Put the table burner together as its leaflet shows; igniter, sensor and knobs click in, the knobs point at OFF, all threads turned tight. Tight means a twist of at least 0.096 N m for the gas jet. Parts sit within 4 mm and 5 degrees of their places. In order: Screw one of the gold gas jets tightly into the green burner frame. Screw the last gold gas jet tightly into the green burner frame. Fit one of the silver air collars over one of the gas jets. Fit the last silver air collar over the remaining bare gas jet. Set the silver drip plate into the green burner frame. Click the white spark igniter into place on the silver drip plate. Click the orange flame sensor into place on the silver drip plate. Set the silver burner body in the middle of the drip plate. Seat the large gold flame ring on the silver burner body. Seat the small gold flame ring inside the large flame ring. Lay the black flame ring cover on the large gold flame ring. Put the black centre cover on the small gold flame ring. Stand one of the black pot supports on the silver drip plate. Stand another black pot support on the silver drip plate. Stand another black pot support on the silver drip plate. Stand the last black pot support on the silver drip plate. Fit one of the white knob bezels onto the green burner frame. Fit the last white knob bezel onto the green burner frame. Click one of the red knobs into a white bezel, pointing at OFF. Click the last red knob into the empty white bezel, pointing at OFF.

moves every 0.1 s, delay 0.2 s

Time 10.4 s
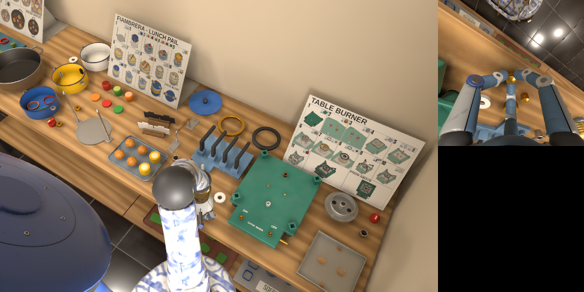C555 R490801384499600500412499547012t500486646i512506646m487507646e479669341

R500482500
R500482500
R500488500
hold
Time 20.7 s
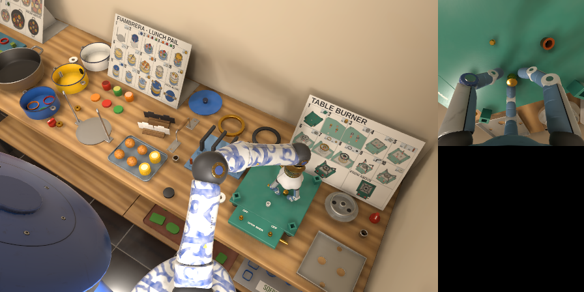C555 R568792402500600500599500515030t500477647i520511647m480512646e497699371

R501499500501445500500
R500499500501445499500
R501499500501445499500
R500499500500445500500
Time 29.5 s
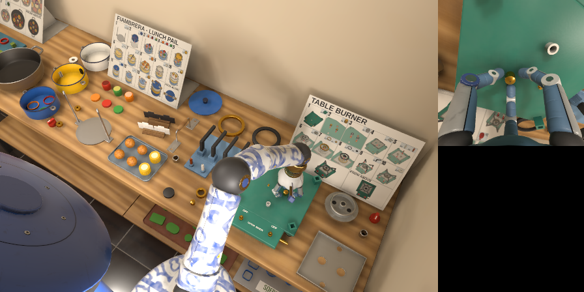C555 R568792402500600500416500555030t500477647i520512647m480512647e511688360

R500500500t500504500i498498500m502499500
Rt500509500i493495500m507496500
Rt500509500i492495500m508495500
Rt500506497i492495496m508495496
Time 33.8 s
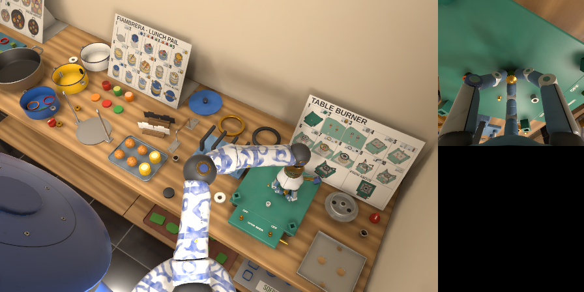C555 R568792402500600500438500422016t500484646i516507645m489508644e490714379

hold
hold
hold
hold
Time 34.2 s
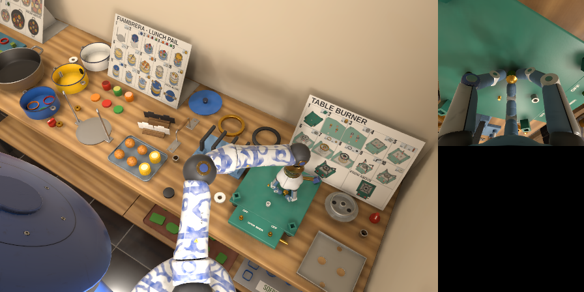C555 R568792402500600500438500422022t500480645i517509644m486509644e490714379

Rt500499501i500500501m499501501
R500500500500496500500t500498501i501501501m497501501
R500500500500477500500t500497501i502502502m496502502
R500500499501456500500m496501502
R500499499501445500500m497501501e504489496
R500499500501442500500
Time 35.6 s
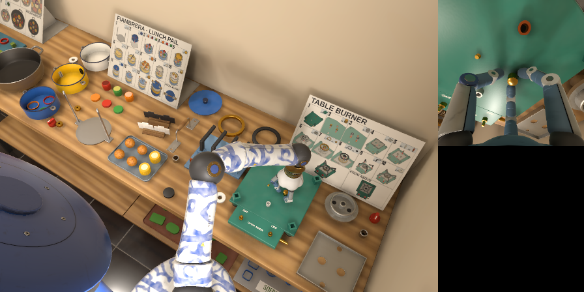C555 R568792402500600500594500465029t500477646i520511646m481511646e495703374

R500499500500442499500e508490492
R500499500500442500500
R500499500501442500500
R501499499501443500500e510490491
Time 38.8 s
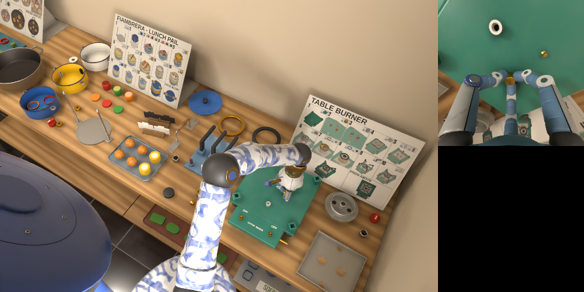C555 R568792402500600500528500596012t500485645i510506644m489507644e504692366

R497500500499558501500
R497500499500558501500e489512510
R497500500500557501500
R497500500499558501500i482487487m519484486
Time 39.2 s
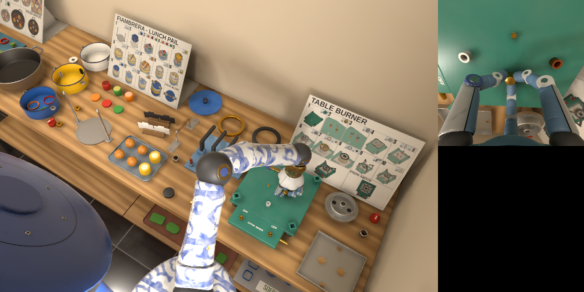C555 R569792402500600500590500544012t500485645i510507644m489508644e500696369

R497500500499558501500e491513509
R497501500499558501500
R496501501499557501500
R496501501499557501500e492513507
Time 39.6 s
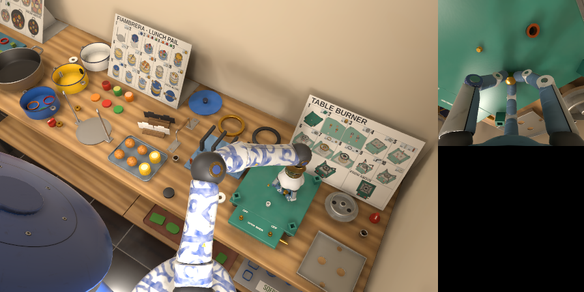C555 R569792402500600500593500463012t500486645i511507644m489508644e496702373

R496501501499557501500e491515508
R497501501500558501500i479489486m516482486e492514507
R498501502500558501500
R498501502499558501500i476493486m512480487
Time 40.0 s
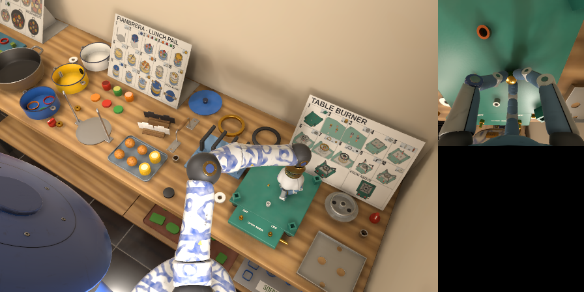C555 R568792401500600500536500407012t500486645i515504645m493510644e493707376

R499501502499558501500i474494486m510479488e496514506
R499501501499554501500i473497486m508477488
R499501500499535501500
Rt501516491i473502487m505473488
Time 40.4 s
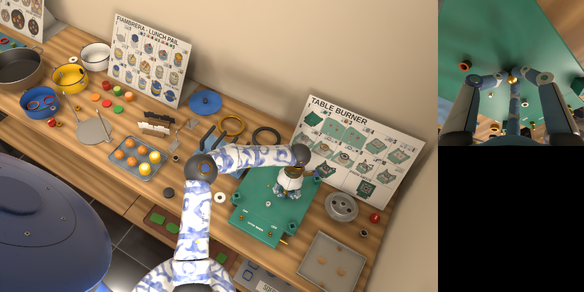C555 R568792402500600500456500410012t500486644i516500644m497512643e491712378

R497500501t501517490i475504488m504472488
R497500501500500500500t501518490i475505489m504471488
Rt501518489i475506488m504470487
Rt501518490i475507489
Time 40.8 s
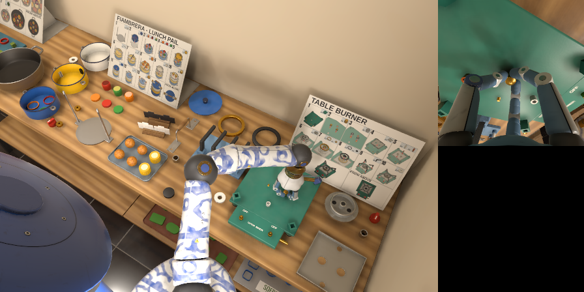C555 R569792402500600500438500422011t500486644i514498643m497513642e491714379

Rt501514492i480503491m504477490
Rt500505498i494500498m503494498
Rt500499500i501500500m499500500
Rt500499500i501501500m498500500
Rt500498500i500502500m497500501
Rt500498500i500503500m497500501
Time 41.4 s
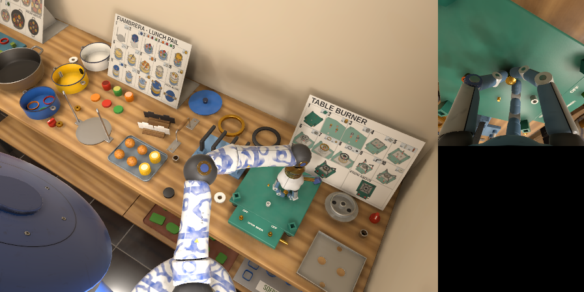C555 R568792402500600500438500422014t500485645i516498644m498514643e490714379

Rt500495500i503506500m492502501
Rt500494501i505508501m489500502
Rt500496501i505509502m488499502
R500500500t500498501i501511502m491498502
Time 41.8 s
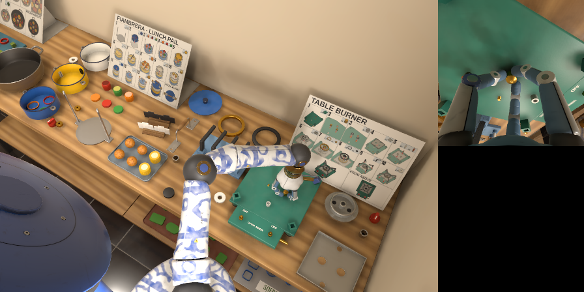C555 R568792402500600500438500422020t500481645i519500644m494514643e490714379

Rt500499501i499507502m494499502
Rt500499501m496499501
Rt500498501i499502501
Ri500502501
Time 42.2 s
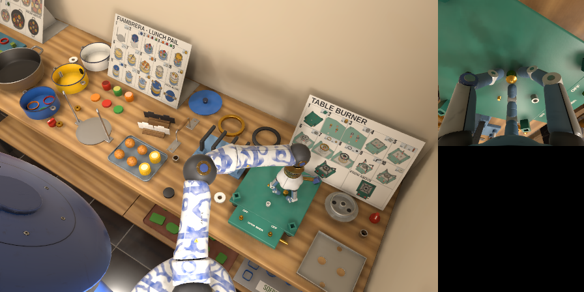C555 R568792402500600500438500422030t500477646i521511646m482513646e490714379

hold
R500499500
R499489500500499500500i501502501
R496478499500496500500
R483475498500483500500i500499500e484483493
R469478498500470500500e473480491
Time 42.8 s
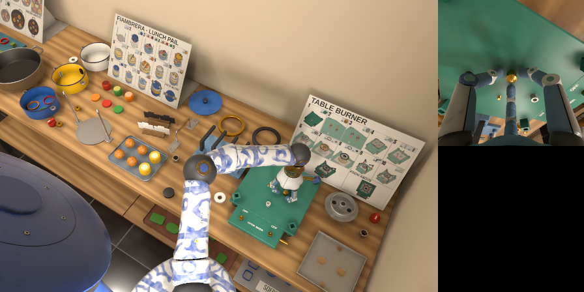C555 R568791402500600500438500421032t500476647i521513647m479512646e490713379

R460485498500462500500e466478488
R458490497500459500500e466477485
R458494497500459500500e468478483
R457496497500458500500e470479482
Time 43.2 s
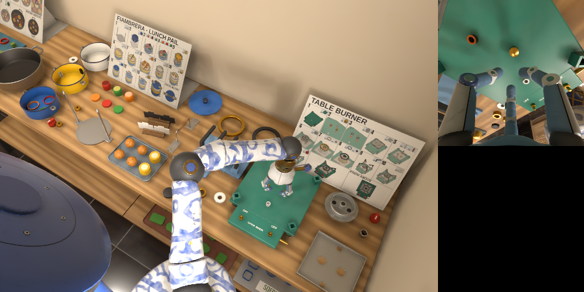C555 R557782402500600500471500404032t500476647i521512647m479512646e480704375

R457497497500458500500e472480480
R457499497500458500500e474481479
R458500497500459500500
R458500497499459500500
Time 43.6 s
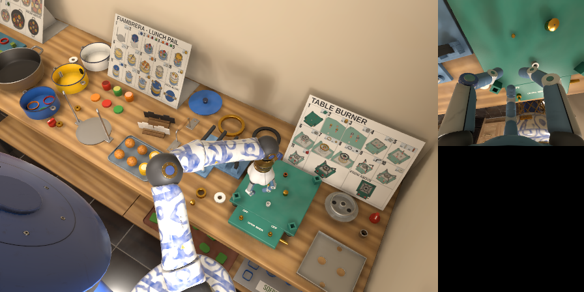C555 R539780401501600501530500405032t500476647i521512647m479512646e467695367

R458501497499459501500
R458503497500459501500
R458504497500459500500e486485476
R457504497500458500500i501500500m499500501e487488477
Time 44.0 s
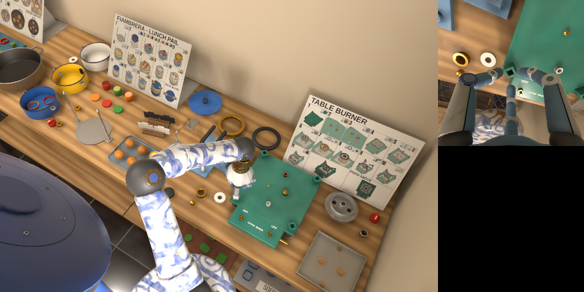C555 R521780400500600500579500438032t500476647i521512647m479512646e458687357

R458505498500458500500e490488479
R458507498500459501500m499500500e493488480
R457509497500459501500e495490482
R458512497500460501500e496492485
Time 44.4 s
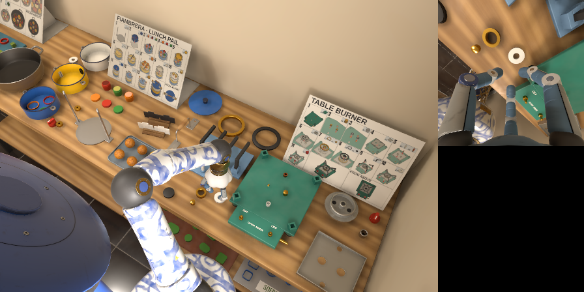C555 R504782399501600500600499494033t500476647i521512647m479512647e452681347

R461516497501462501500e496496491
R466521498500466501500e496500497
R478522499500479500500
R491520500500492500500
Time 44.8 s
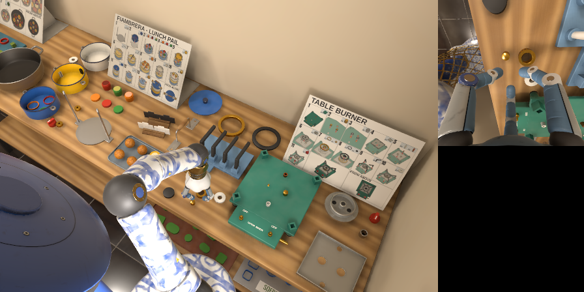C555 R487787398500600500586500550033t500476647i522512647m478512646e450678341

R499514499
R500507500
R500502500
hold
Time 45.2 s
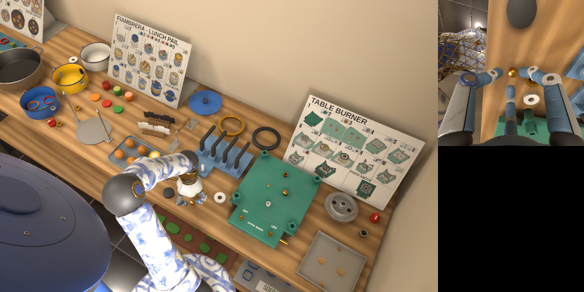C555 R481795398500600499575500566033t500476647i522512647m478512646e449680343

R501500499
hold
R500500500
hold
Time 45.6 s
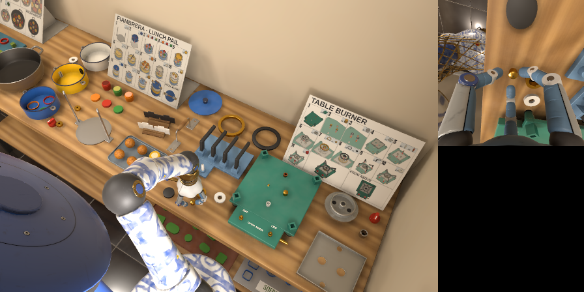C555 R481796398500600500575500566033t500476647i522512647m478512646e449680343

R500500500500499500500
hold
hold
R502504502
R504508504501501500500
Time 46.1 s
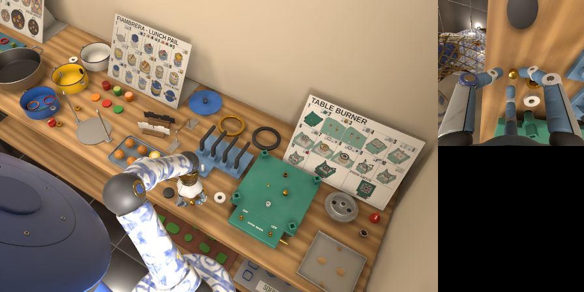C555 R481796398500600500575500566033t500476647i522512647m478512646e449680343

R504511503
R501512501
R500508500
R500503500
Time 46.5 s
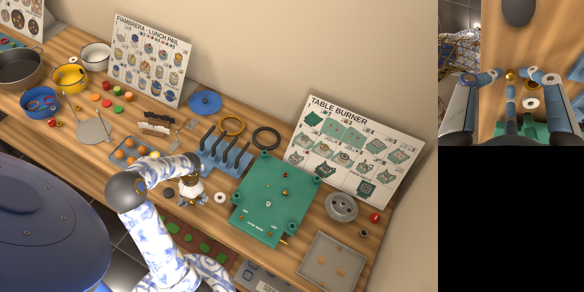C555 R482799399500600500575500566033t500476647i522512647m478512646e450682346

hold
Rt500504499i496498499m502499500
Rt500509499i491496499m507496500
Rt500513500i488494500m510495501
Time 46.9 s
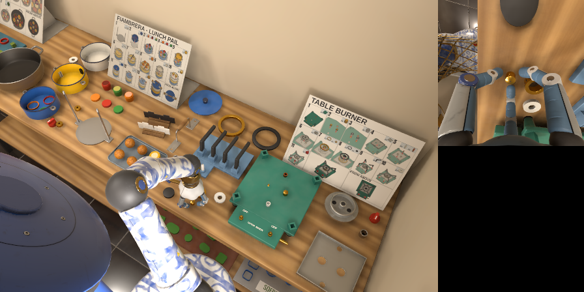C555 R482801399500600500575500566033t500476647i522512647m478512646e450683347

Ri491495500m510495500
Rt500505498i493496497m507496497
Rt500510493i486491490m515491490
R500499500t500515491i481489486m520489486
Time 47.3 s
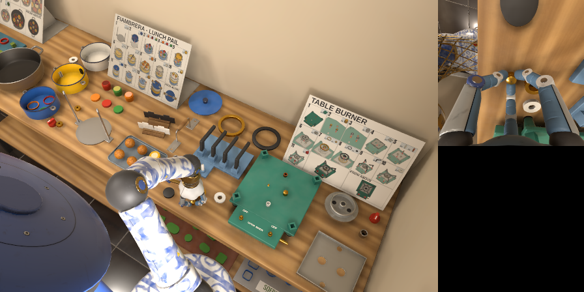C555 R482801399500600500575500566015t500486647i513508648m485508648e450683347

R500493500t500516491i479488486m521488486
R500487500t500518490i477487484m523487484
R500483500t500519489i477487483m524487483
R500482499
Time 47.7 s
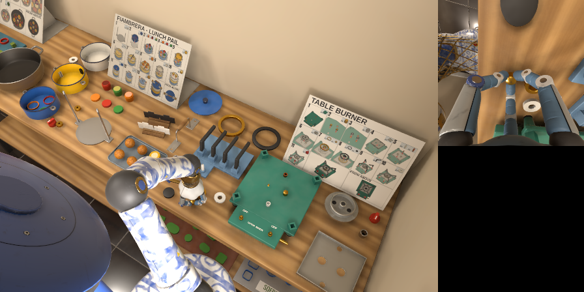C555 R482800399500600500575500566012t500487646i511506646m487507646e450682346

R500488500
R500495500
hold
hold
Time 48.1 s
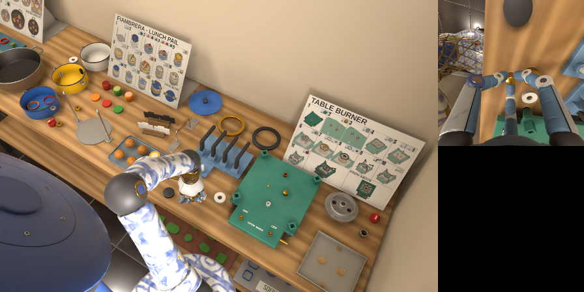C555 R482794399500600501575500566011t500487645i511507646m487507646e451679343

R508489501500491500500
R517479503500480500500e514490497
R527477505500469500500e522489499
R533481507500462500500e527490503
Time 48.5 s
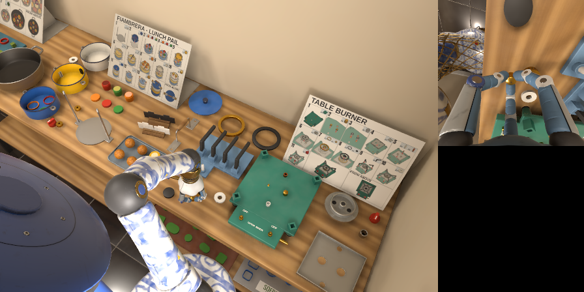C555 R483792399500600500572500569011t500487645i511507646m487507646e452678342

R537485508500459500500e530492506
R537487507501458500500e528494507
R536489507501458500500e527496506
R536491507501458499500
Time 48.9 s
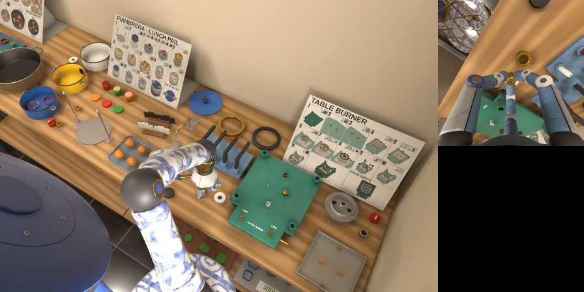C555 R496784401499600500530500595011t500487645i511507645m487507646e462674343

R536492508501458499500
R536493508501457499500
R536495507500458499500
R536496507500458499500
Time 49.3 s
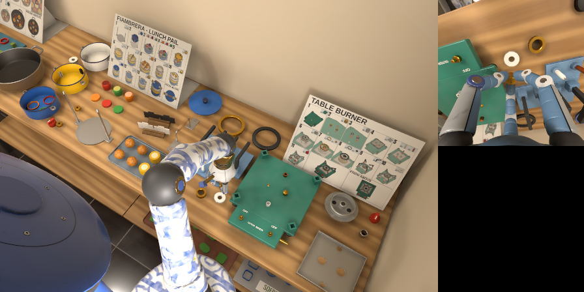C555 R511780404499600500469500595011t500487645i511507645m487507646e474673346

R537496507501457500500
R536497507501458500500e524505508
R536498507501458500500e523506509
R535500507501458499500e524507508
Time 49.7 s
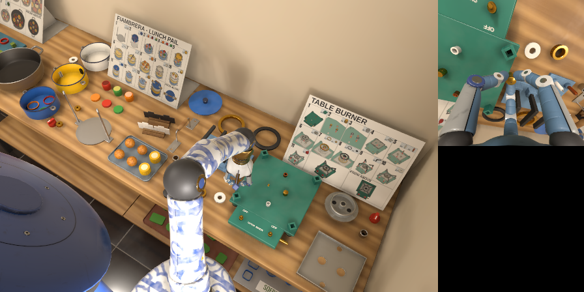C555 R525778407499600499420500560011t500487645i511507645m487507646e485674349

R536501507501457499500e526509507
R536503507501458500500i478486483e527511507
R536507507501458500500
R533513506501461499500
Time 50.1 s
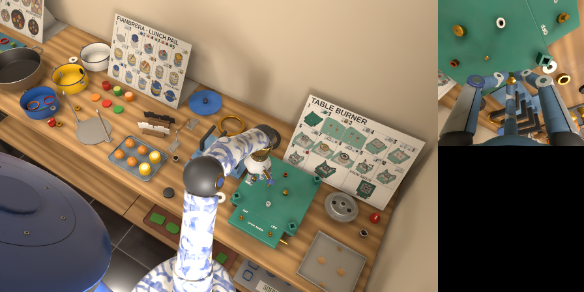C555 R541778410500600499400500503011t500487645i511507645m487507646e496677353

R524518504501472499500
R512520503501485500500
R504515501
R501507500
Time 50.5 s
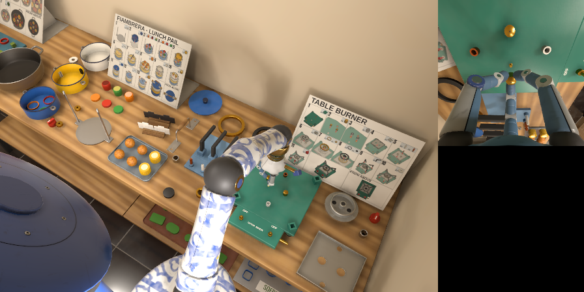C555 R554784412499600499412499452011t500487645i511506645m487507646e507683357

R500502500
hold
hold
hold
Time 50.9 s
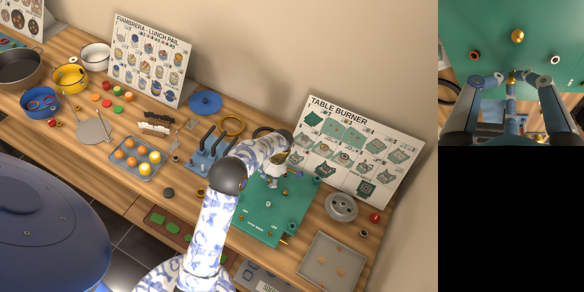C555 R555788412499600500414499448011t500487645i511506645m487507646e509685358

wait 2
R498501498500499499500
R497503496
R497505496
R499507498
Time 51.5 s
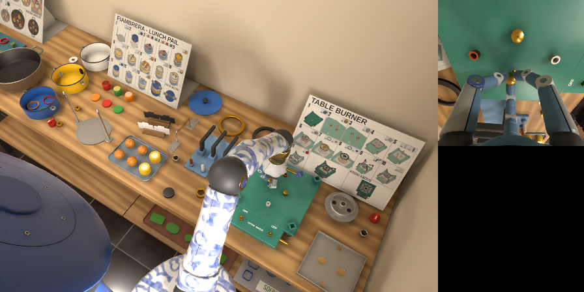C555 R554788412500600500415500448011t500487645i511506645m487507646e508685358

R500507499
R500506499
R500503500
hold
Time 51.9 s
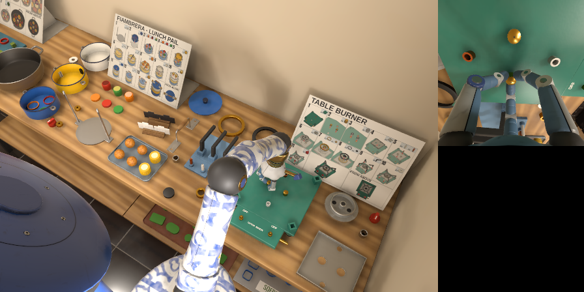C555 R554791411500600500415500448011t500487645i511506645m487507646e508685358

Ri479486485
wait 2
R499501500
R499501500500504500500
R499501500500523500500
R499501500500544500500
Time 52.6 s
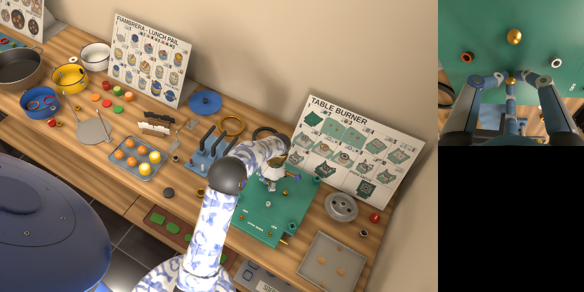C555 R554791411500600500415500448011t500487645i511506645m487507646e508685358

R499501500500555500500
R499502500500558501500
R499502500500558501500e486506510
R499502500500558501500
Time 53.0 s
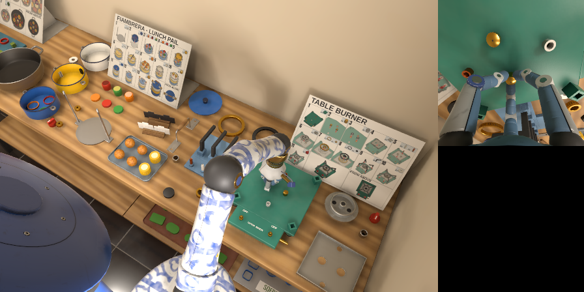C555 R554791411501600500400501496011t500487645i512506645m487507646e505686360

R499502501500557500500
R499502501500557500500e485509510
R499502501499558501500
R499502501499558501500i478488485
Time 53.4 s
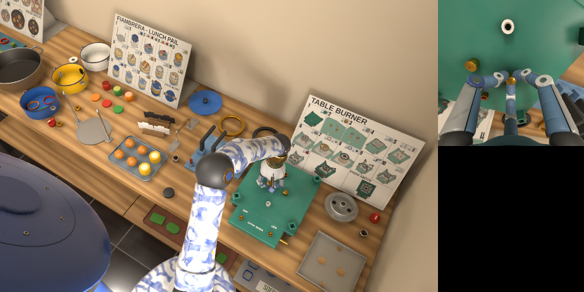C555 R554791411500600500429500571011t500487645i512505645m487507646e500688363

R499502500500558500500e486510510
R499502500500558500500
R499502500500557500500
R499503500499557501500e488513510
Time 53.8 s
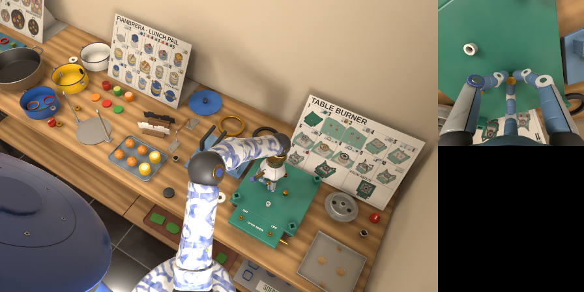C555 R554791411500600500504500600011t500487645i511506645m487507646e494692367

R499503500499558501500
R499503500499557500500
R499503500500557500500e488513508
R499503499500558500500
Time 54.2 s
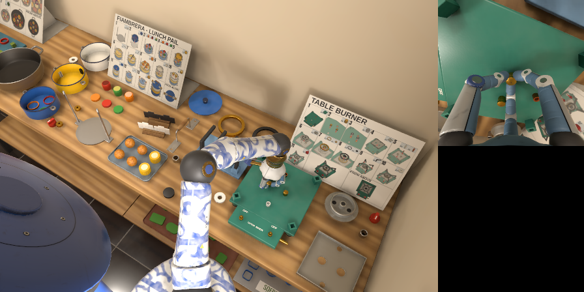C555 R554791411500600500576500565011t500487645i511506645m487507646e490696370

R499503499499558501500
R499503499499557501500e491515509
R499503499499557501500
R498503499499558501500
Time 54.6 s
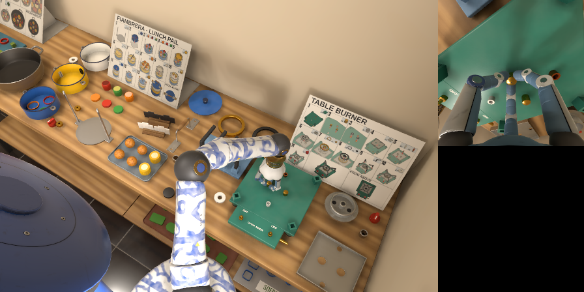C555 R554791411501600500599499488011t500488645i512506645m488508646e485701373

R499503499499558501500i476488485m522485484e492516507
R498503499499558501500
R498504499499558500500
R498504499499558501500e493514505
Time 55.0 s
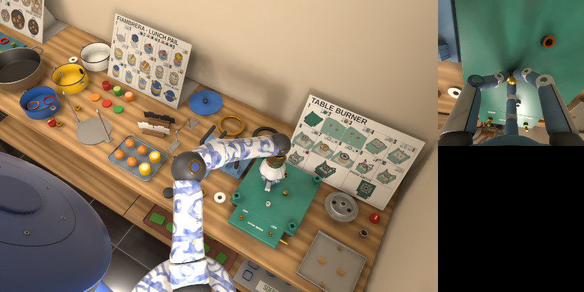C555 R554791411500600500559500419011t500488645i513505645m488508645e482706376

R498503499499558501500e494516506
R498504499499554501500t500519489i475490485m521485485
R497504499499534501500
R497503499500514501500
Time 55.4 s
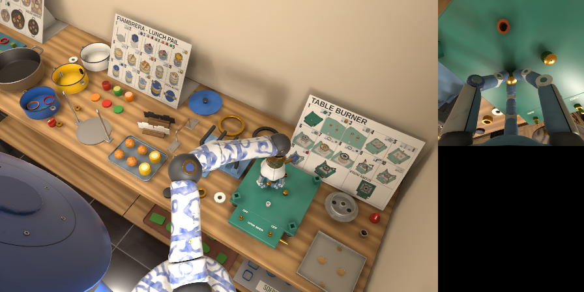C555 R554791411501600500481500402011t500487645i513505645m488507645e479712378

hold
hold
Rt500515492i481492489m516489489
Rt500505498i493497497m506496497
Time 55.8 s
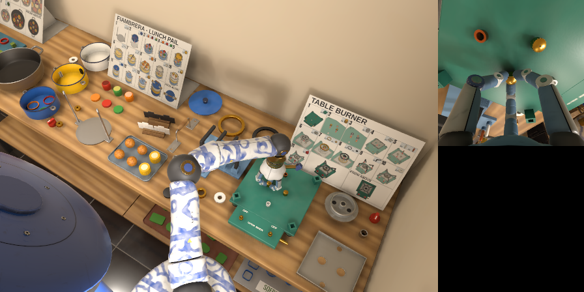C555 R554791411501600500452501412011t500487645i512506645m488507645e479713379

Rt500499500i501500500m499500500
Rt500499500i501501500m499501500
Rt500499499i501501500m498501500
Rt500499499i500502500m498502500
R499501500t500495500i503503500m495503501
Rt500494501i504505500m495503501
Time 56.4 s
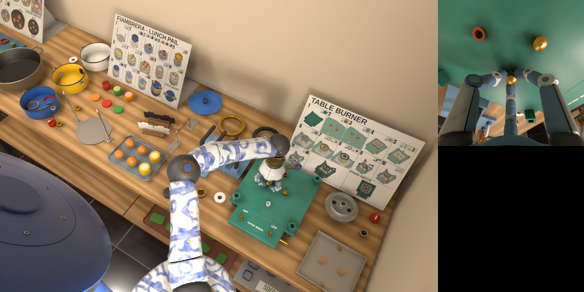C555 R554792411501600500452501412017t500483646i516507646m486507645e479713379

Rt500494501i505504500
Rt500497500i503502500m497502500
Rt500499500
R500498500m499501500
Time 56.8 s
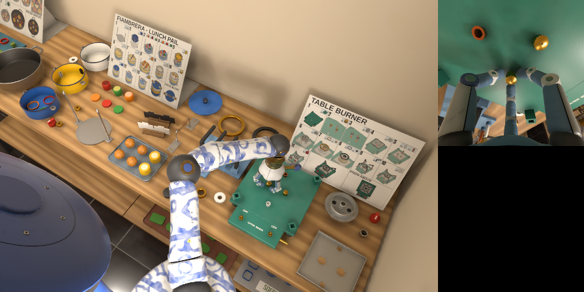C555 R553792411500600500452500412029t500477646i520511646m481510646e479713379

R500497500500496500500
R500498500500478500500
R500499499500458500500e503494498
R501500499500447500500
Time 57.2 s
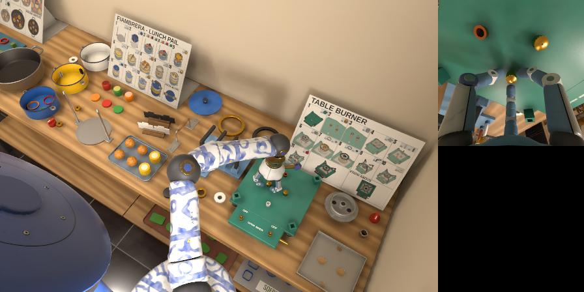C555 R553791411500600500457500410030t500477646i520511646m480511646e479713379

R501500500501445499500
R500499500501445500500e505488495
R500499500501445500500
R500500500500445500500
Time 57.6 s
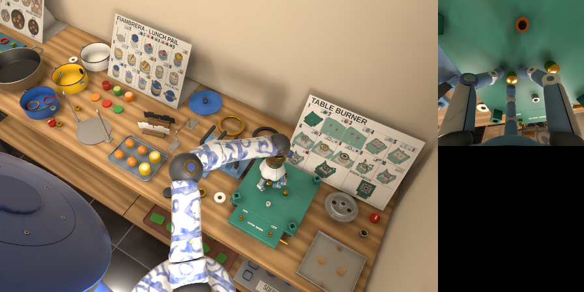C555 R554791411500600500529500404030t500477646i520511646m480511646e481709377

R501499500501445499500e506488495
R500499500501445499500
R499499500501445500500
R500500500500445500500e509489493
